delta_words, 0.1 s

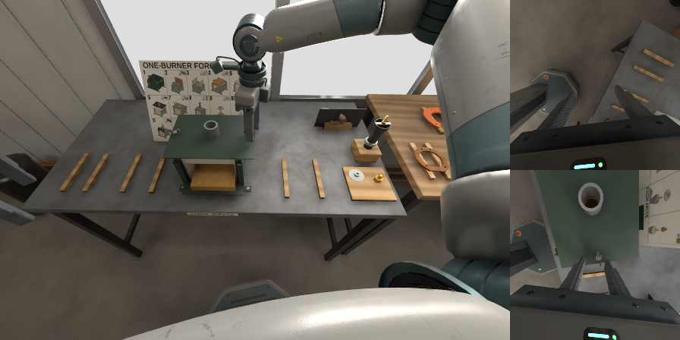R -7 426 468, 0 100 0, 30 0 95, 47. L -473 361 199, 0 100 0, -52 0 85, 96. Base. Camera 1348, 0 80 60, 100 0 0

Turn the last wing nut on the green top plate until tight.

R left 9 down 9 away 12 tipaway 0 L left 1 down 1 away 1 tipaway 0 B500500500
